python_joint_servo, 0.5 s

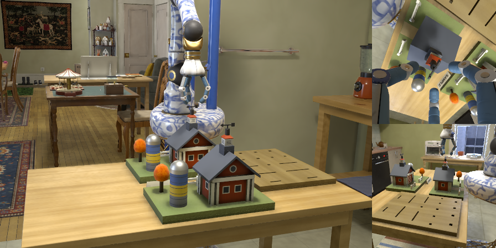R joints -51 -2 -40 125 0 55 -10, 379 64 259, 2 2 -100, 93 37 2, 56, tips 0 -36 147, 31 18 147, -31 18 147. Torso joints 581. Base. Camera 1902 88 488, -98 -3 -21, -3 100 2
arm.servo_j([-0.893, -0.029, -0.694, 2.174, -0.005, 0.967, -0.173])
arm.gripper.move(0.056)
arm.move_thumb(0.000, -0.036, 0.147)
arm.move_index(0.031, 0.018, 0.147)
arm.move_middle(-0.031, 0.018, 0.147)
torso.move(0.581)
base.move(0.000, 0.000, 0.000)

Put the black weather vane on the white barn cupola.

arm.servo_j([-0.968, -0.167, -0.699, 2.101, -0.103, 1.151, -0.057])
arm.gripper.move(0.060)
arm.move_thumb(0.000, -0.038, 0.146)
arm.move_index(0.033, 0.019, 0.147)
arm.move_middle(-0.033, 0.019, 0.147)
